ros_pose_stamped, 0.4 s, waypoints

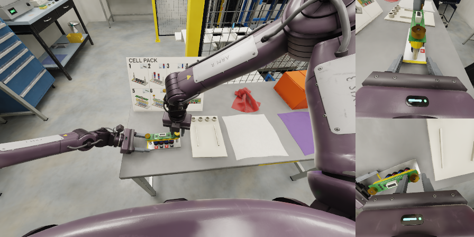R 445 -36 96, 0 0 -100, -26 -97 0, 36. L 445 115 16, 0 -89 -45, -100 -1 0, 64. Base. Head -6 53. Camera 130 -6 623, 60 -6 -80, -10 -100 0
right_pose: {position: {x: 0.4449, y: -0.0359, z: 0.0959}, orientation: {x: 0.992, y: -0.130, z: 0.000, w: 0.002}}
right_gripper: {position: 0.0364}
left_pose: {position: {x: 0.4451, y: 0.1146, z: 0.0164}, orientation: {x: 0.605, y: -0.600, z: 0.370, w: 0.370}}
left_gripper: {position: 0.0638}
base: {forward: 0.0000, left: 0.0000, turn_left: 0.000}
head: {pan: -0.099, tilt: 0.919}

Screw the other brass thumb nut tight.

right_pose: {position: {x: 0.4449, y: -0.0358, z: 0.0962}, orientation: {x: 0.991, y: -0.131, z: 0.000, w: 0.002}}
right_gripper: {position: 0.0004}
left_pose: {position: {x: 0.4453, y: 0.1149, z: 0.0167}, orientation: {x: 0.606, y: -0.600, z: 0.370, w: 0.369}}
left_gripper: {position: 0.0538}
base: {forward: 0.0001, left: 0.0001, turn_left: 0.000}
